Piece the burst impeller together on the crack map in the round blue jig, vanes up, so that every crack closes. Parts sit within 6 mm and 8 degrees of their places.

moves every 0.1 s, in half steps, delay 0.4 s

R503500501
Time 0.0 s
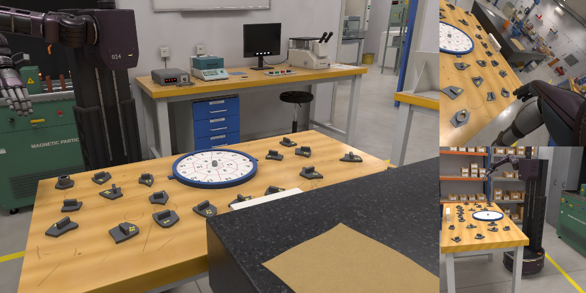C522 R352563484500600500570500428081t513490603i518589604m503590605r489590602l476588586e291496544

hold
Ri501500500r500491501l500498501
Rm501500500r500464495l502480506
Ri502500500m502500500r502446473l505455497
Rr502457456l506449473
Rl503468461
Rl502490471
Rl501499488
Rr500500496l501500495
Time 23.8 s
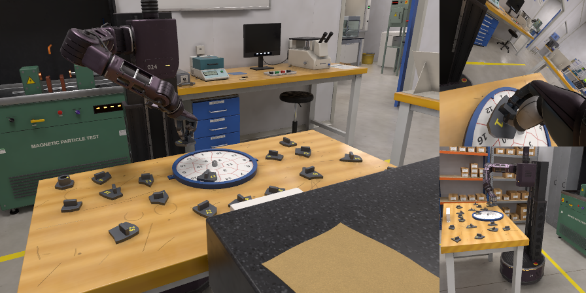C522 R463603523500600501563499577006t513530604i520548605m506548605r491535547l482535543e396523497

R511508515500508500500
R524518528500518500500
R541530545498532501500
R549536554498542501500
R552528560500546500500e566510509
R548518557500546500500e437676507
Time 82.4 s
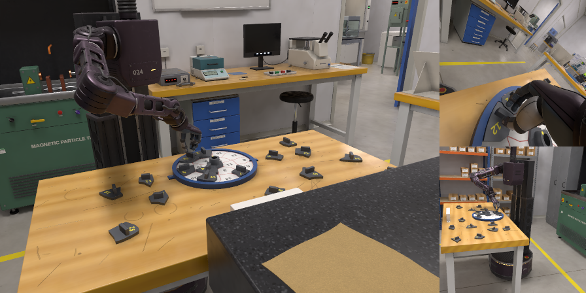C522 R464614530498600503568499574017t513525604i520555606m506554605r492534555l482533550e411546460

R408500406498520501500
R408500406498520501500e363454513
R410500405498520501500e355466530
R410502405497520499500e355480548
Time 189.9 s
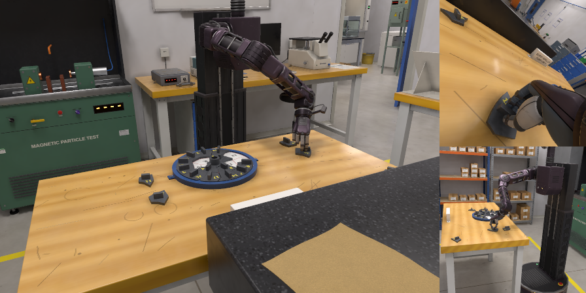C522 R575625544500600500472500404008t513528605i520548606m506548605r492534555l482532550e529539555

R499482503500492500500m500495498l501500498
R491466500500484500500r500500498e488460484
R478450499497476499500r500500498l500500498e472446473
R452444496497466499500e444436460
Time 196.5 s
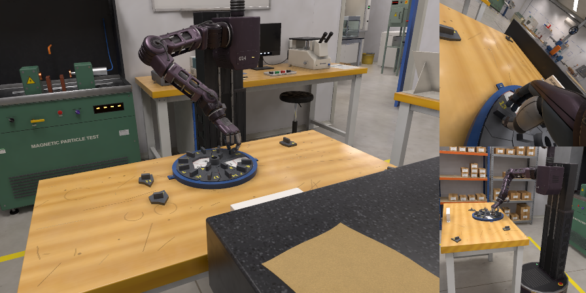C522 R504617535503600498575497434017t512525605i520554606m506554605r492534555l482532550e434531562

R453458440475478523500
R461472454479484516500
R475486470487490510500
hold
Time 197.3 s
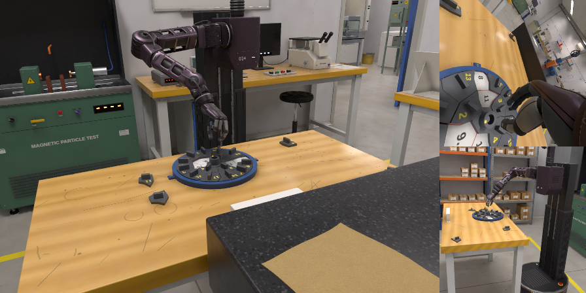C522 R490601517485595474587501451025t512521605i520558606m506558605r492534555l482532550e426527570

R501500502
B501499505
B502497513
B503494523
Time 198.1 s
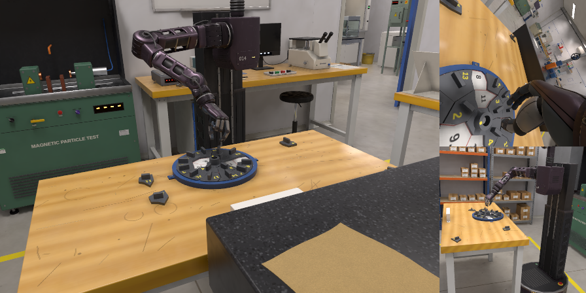C522 R494601515485595473589501455025t512521605i520558606m506558605r492534555l482532550e429527566

B510485564
B511483569
B511482575
B512482579
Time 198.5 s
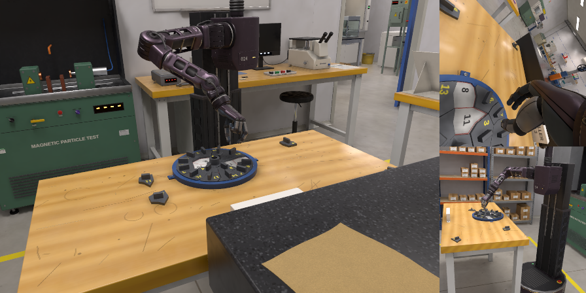C522 R511601509489595471595501468025t512521605i520558606m506558605r492534555l482532550e440527550

B512482581
B513481583
B513480584
B513480583
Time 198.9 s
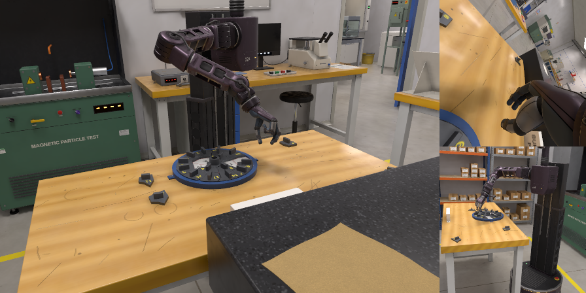C522 R540601504496595469599501489025t512521605i520558606m506558605r492534555l482532550e461527529

B512481581
B511482578
B511483573
B510484568
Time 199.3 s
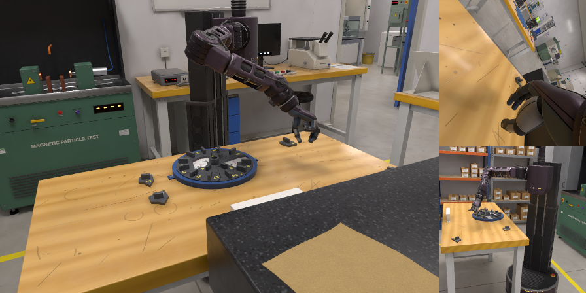C522 R572601506503595469599501514025t512521605i520558606m506558605r492534555l482532550e490527511

B509486562
B508487555
B507489546
B505491537
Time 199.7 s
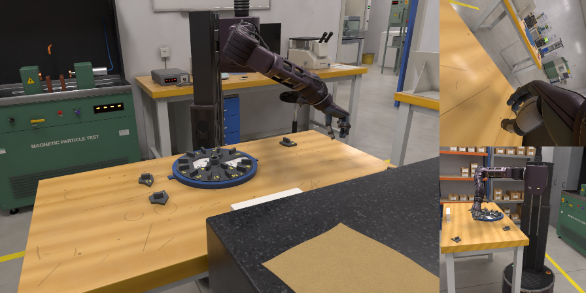C522 R600601515510595471594501535025t512521605i520558606m506558605r492534555l482532550e518527502

B504493529
B503495519
B501498509
hold
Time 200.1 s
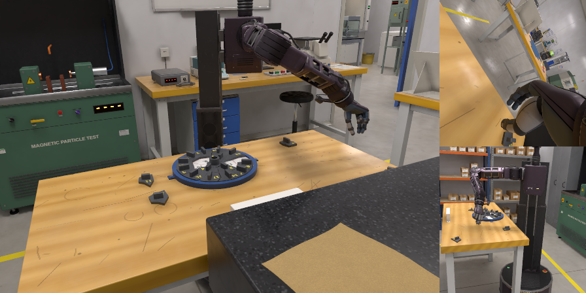C522 R617602524514595473588501548025t512521605i520558606m506558605r492534555l482532550e538527499

hold
hold
hold
R506508484500496500500
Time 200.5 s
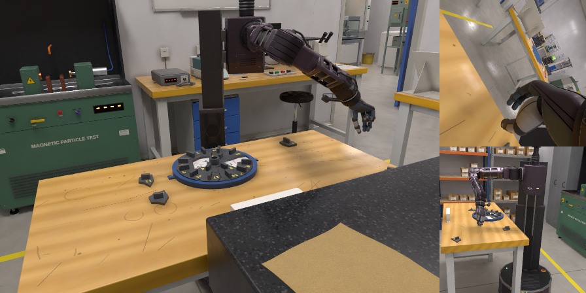C522 R620602526515595473586501551025t512521605i520558606m506558605r492534555l482532550e542527499

R513516465500492500500
R517524446501486502500
R522528437501482502500
R522526434500482500500
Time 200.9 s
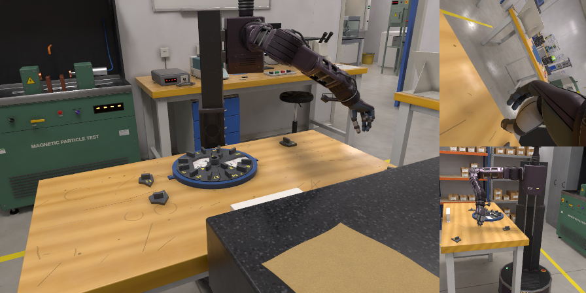C522 R620602525515595473586501552025t512521605i520558606m506558605r492534555l482532550e542527499

R523524436497484499500
R519524441497484499500
R520522442499482498500
R522516439500480500500e527530512
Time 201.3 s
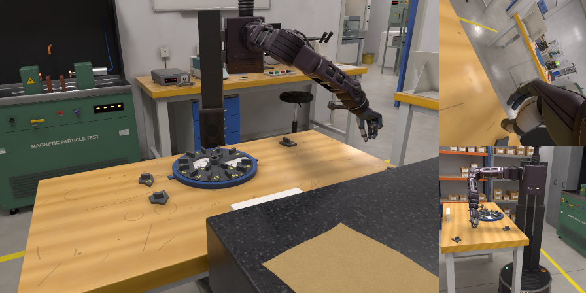C522 R624606515516596475581501559025t512521605i520558606m506558605r492534555l482532550e544527499

R523508436500480500500
R519508445500482500500
R515508462501486497500
R508514479499492498500
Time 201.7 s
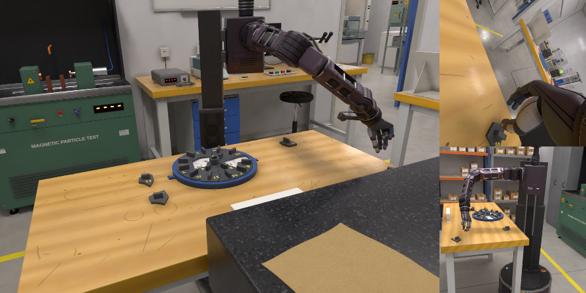C522 R628611501520595477572502569025t512521605i520558606m506558605r492534555l482532550e551530501

R502516490
R498514496498498501500e505518506
R498510501e500518504
R499506503e503512503
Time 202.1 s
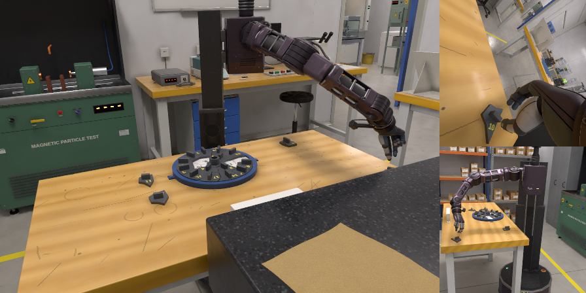C522 R632614493522595480566501576025t512521605i520558606m506558605r492534555l482532550e557536503

hold
hold
hold
hold
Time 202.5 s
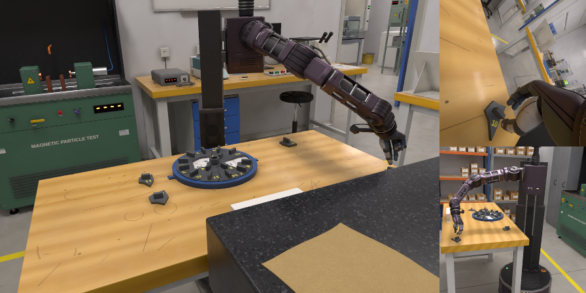C522 R631616492522595479565502576025t512521605i520558606m506558605r492534555l482532550e557538504

hold
hold
R496496502
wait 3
R505518502502498499500t500502500i500499500
R507536501504496498500t501507499i499496499m500498499l500500499
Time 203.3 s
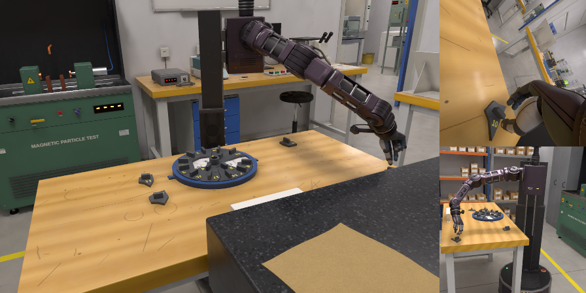C522 R632616492522595479565502576025t512521605i520558606m506558605r492534555l482532550e557538504

R505540502t500506500i500494500m500495500l500501500
R501532502t500505500e509536515
R498518501t500503500i500496500m500496500e502528510
R498512501t500504500i500494500m500495500
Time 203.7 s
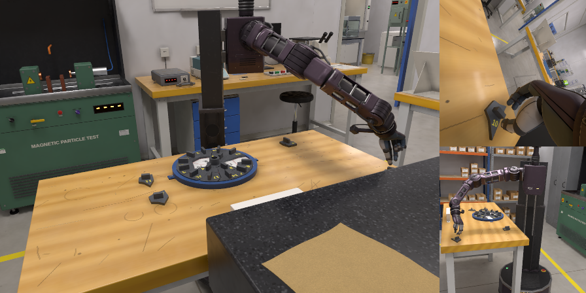C522 R632618492523595480564501577024t512522605i520558606m506558605r492534555l482532550e559541506

Rt500504500i500494500m500495500l500499500
Rt500504500i500494500m500495500
Rt500499500i500500499m500495500
Rt500505498i499497498m499499499
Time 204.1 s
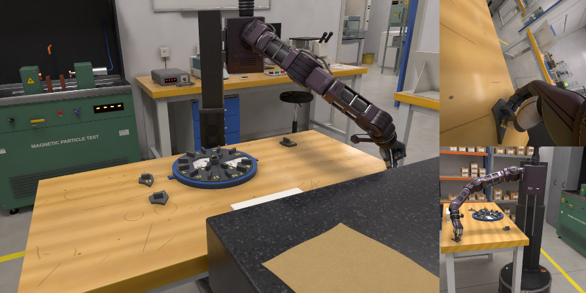C522 R632624492523596481563500577013t513527605i520552606m506553605r492534555l482533550e561546507

Rt501510497i499495498m499498498r500500498l501501498
Rt501515495i499493498m499496497
Rr500500497
R499492503500502500500t501513496l500500498
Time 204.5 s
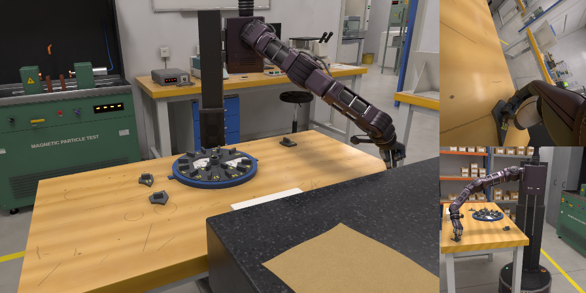C522 R632624492523595481563500577008t513528605i520548605m506548606r492534555l482532550e561547508

R499482503500508500500r500500498
R498466510500516500500r500500498l500500498
R497452526498524501500t501509498i498495499m500497499r500500498l500500498
R494450540498528501500t501509497r500500498
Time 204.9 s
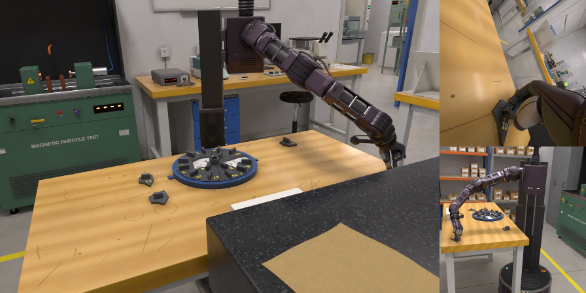C522 R632624492523595481564500577006t513530604i520547605m505549605r492534553l482533548e561547508

R493460547499528498500t501510496i498494498m500496498r500500498l500501498
R493470547499526498500t501511496m500495498r500501498
R493476547502524499500t502512496i499493497l500501498
R494476549502524499500r500501499
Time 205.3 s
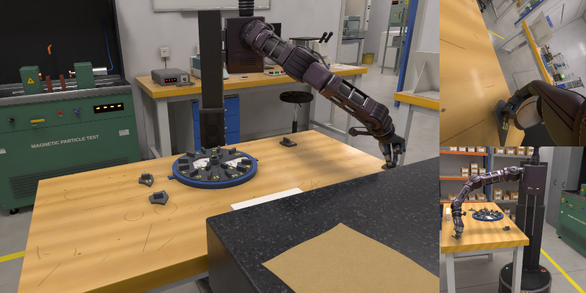C522 R632617495520595477574501567006t512530605i520548606m505549605r492534550l482533546e554538503

R493478552501524502500r500501499l500501499
R493478556500522500500
R493480556500524500500
R495480555500524500500
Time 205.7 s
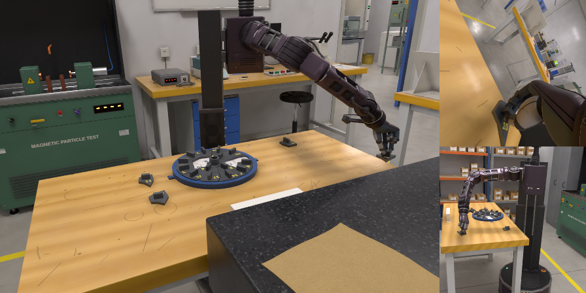C522 R631612504516595475584500554006t512530604i520548606m505549605r492535548l482535543e551531501

R496480553500524500500
R493474570498528501500
R488464594498536501500
R488464598499538498500
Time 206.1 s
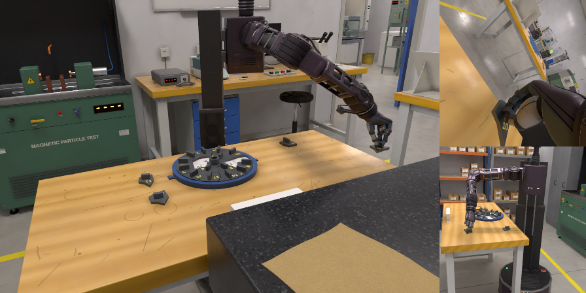C522 R629608514512595472591500541006t512530604i520548605m505549605r492535548l482535543e549530500

R491478581499532498500
R495492551500520500500
R497500521500510500500
R498500505
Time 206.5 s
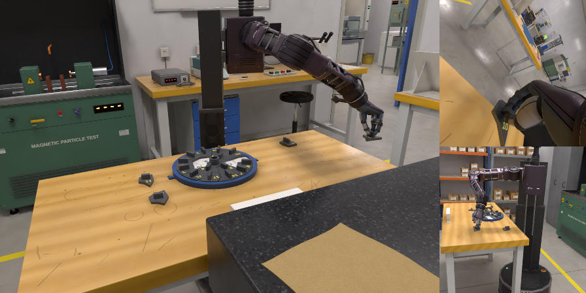C522 R627602530506595470598500520006t512530604i520548605m505549605r492535548l482535543e553532502

hold
hold
hold
hold
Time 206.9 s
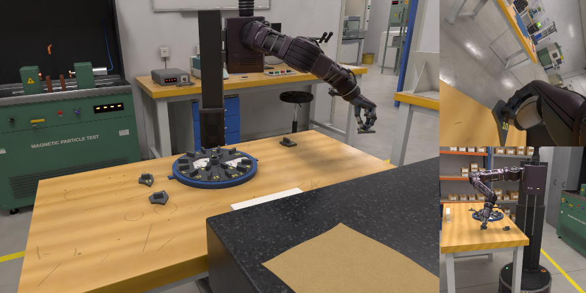C522 R627601536504595469599500511006t512530604i520548605m505549605r492535548l482535543e557534503

R499500503
R499502503
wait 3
B500500499
B498500495
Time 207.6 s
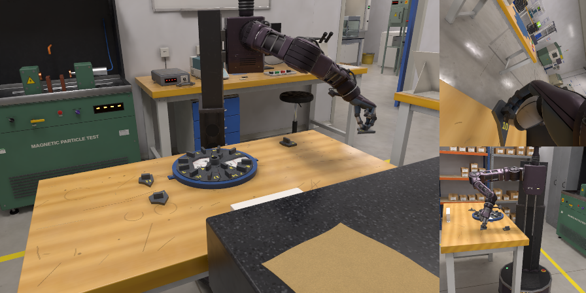C522 R627602536503595469599500511006t512530604i520548605m505549605r492535548l482535543e557534503

B495500486
B491499476
B487499466
B484499457
B481500449
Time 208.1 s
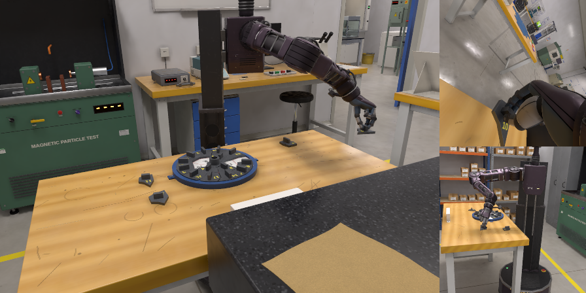C522 R626602535503595469599500510006t512530604i520548605m505549605r492535548l482535543e554534502

B478499442
B475499436
B473499429
B472500424
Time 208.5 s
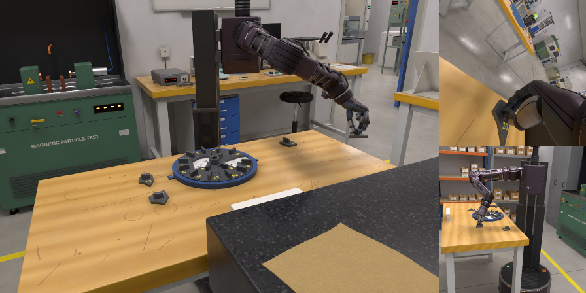C522 R613602525500595469600500501006t512530604i520548605m505549605r492535548l482535543e541534499

B471500421
B469500417
Rm500494497r499501499 B468500416
B468500415
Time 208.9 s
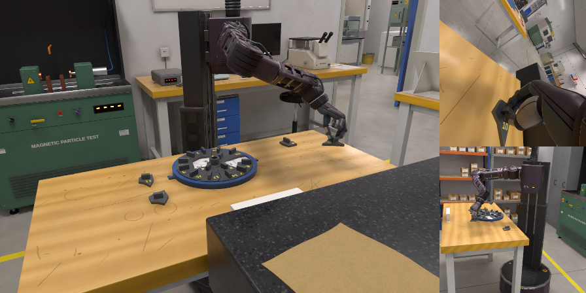C522 R585602507495595470598500483006t512530604i520548605m505549605r492535548l482535543e508534495

B469500418
B470500420
B472500423
B473500426
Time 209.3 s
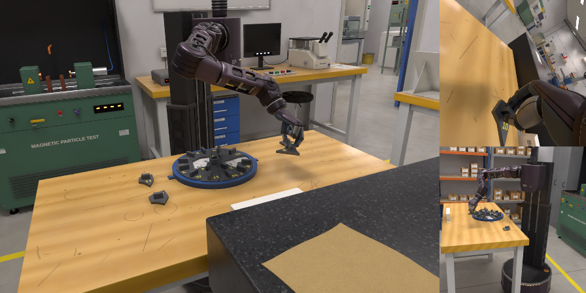C522 R544602493488595472591500460006t512530604i520548605m506549605r492536547l482535543e467534500

B475499432
B477499439
B479499445
B482499453
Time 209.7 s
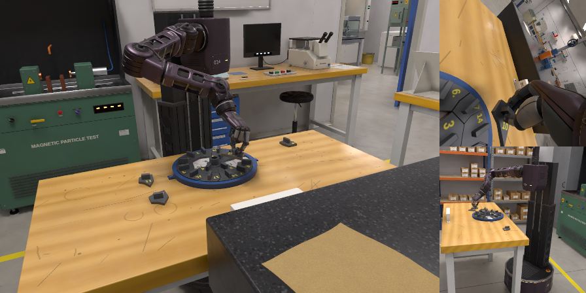C522 R502602489481595475579500439006t513530604i520547605m506549605r491536547l481535543e429534514

R503498501 B486499463
R504500498501500502500 B489500471
B493500481
B497500490
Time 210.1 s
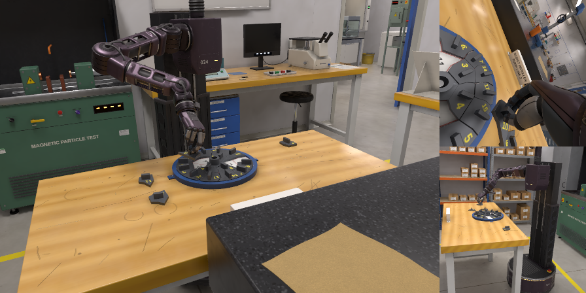C522 R465602494477595480566500424006t513530604i520547605m506549605r491536547l481535543e397534534

hold
hold
hold
hold
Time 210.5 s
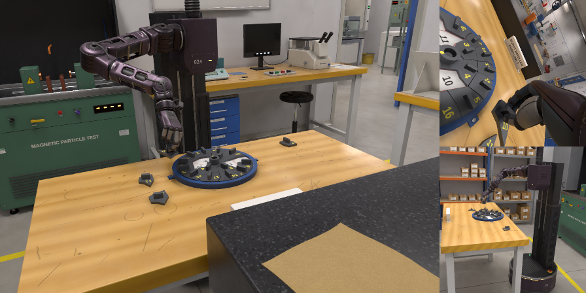C522 R452602497475595482560500420006t513530604i520547605m506549605r491536547l481535543e389534541

hold
R520508515499508503500
R536514525495518504500
R542516529495520504500
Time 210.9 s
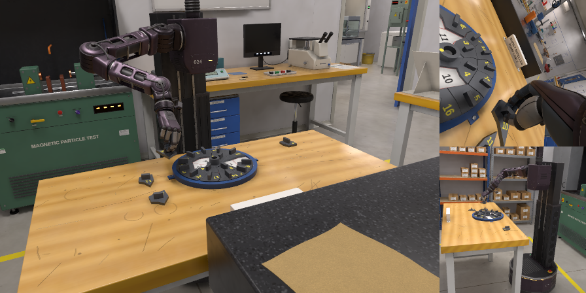C522 R452602497475595482559501420006t513530604i520547605m506549605r491536547l481535543e389534541

R534512522495518504500
R529512520497514503500
R527512520497514503500e541514479
R527510520497514503500e546494472
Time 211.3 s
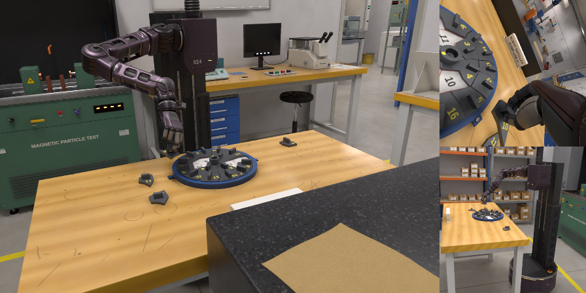C522 R456604500472594482553500415006t513530604i520547605m506549605r491536547l481535543e394538537

R535512523499512503500e568464457
R535512523499514503500e596430446
R539510526498522505500e648394440
R539504528495530509500
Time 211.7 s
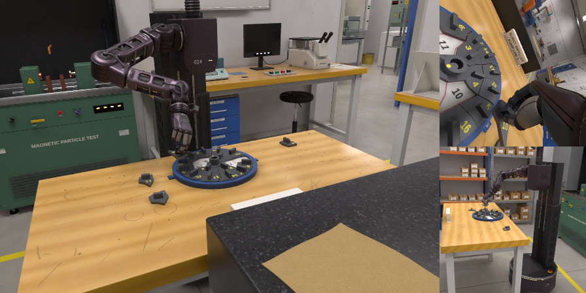C522 R462606504468593484545500410006t513530604i520547605m506549605r491536547l481535543e403540533

R542502529494534511500
R540506530495532509500e661450500
R533508524496526506500e621472510
R522514519499516503500e568494508
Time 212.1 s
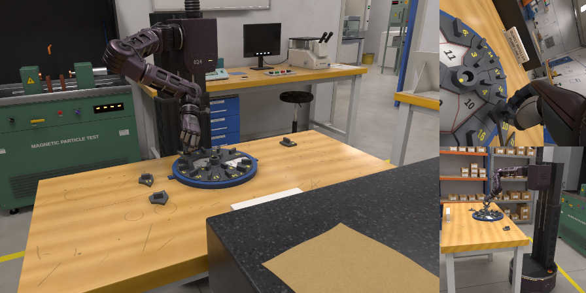C522 R468609508466593486536500407006t513530604i520547605m506549605r491536547l481535543e419530525

R511516510501508502500t502511496i499495498m499495498
R503514505t502509497m499496498
R502512504
hold
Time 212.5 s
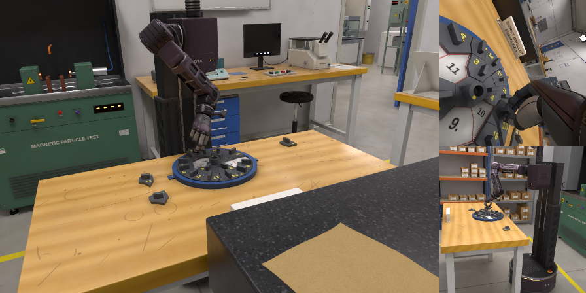C522 R475610513458590491515497401006t513530604i520547605m506549605r491536547l481535543e452518523

Ri499495499
hold
hold
hold
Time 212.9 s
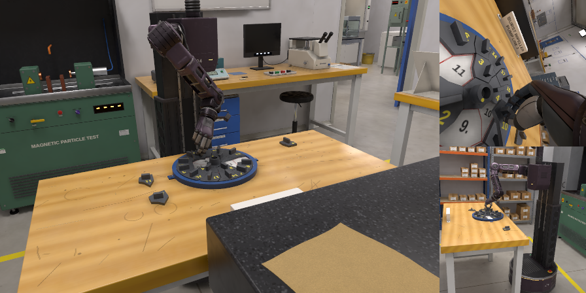C522 R476613514457590492513498401006t513530604i520548605m505549605r491536547l481535543e453520523

hold
R500498504
hold
hold
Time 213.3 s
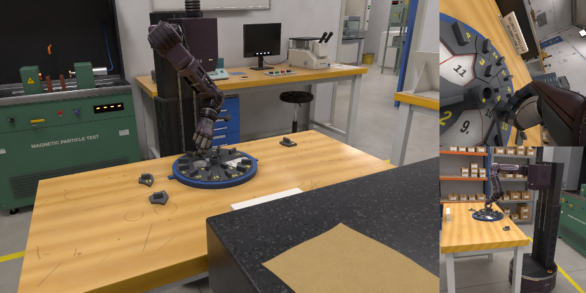C522 R476613514457590492513498401006t513530604i520548606m505549605r491536547l481535543e453521523

hold
R499510503497498493500
R496522502494498487500t500509497m500497499
R496528502495498489500
R498524501
R501518502
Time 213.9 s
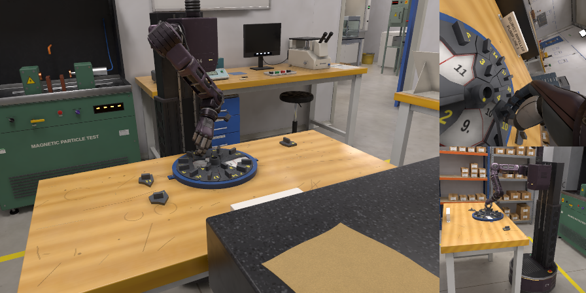C522 R476613514457590492513497401006t513530604i520548606m505549605r491536547l481535543e453521523

R502512504
R503506503
R503502503
R503500503502500495500
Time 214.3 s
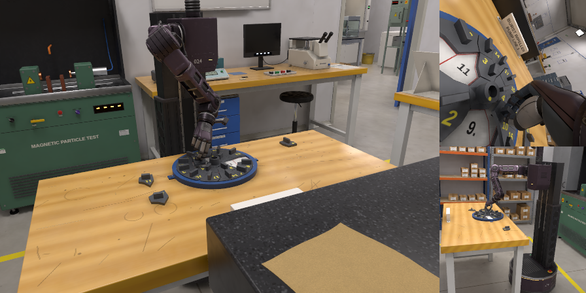C522 R476618514463592489514494401006t513530604i520548606m506549605r491536547l481535543e452525523

R501500502504500489500
R496500502504500485500
R496502500503500483500
R496506500502498486500
